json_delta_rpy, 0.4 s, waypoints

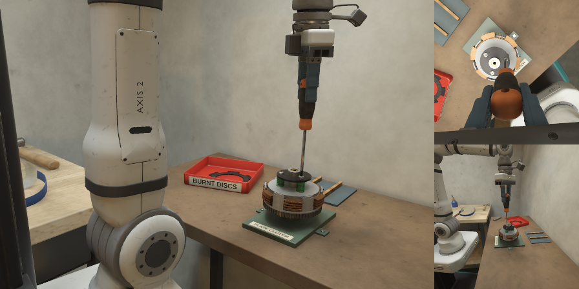R 439 6 290, 1 -1 -100, -53 -85 0, 31. Camera -158 -445 384, 61 75 -26, 78 -63 2

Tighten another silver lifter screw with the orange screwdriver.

{"arm": {"position": {"x": 1.4, "y": 3.6, "z": -3.2}, "rotation": {"roll": -0.1, "pitch": -0.2, "yaw": -58.0}, "grip": 0.00}}
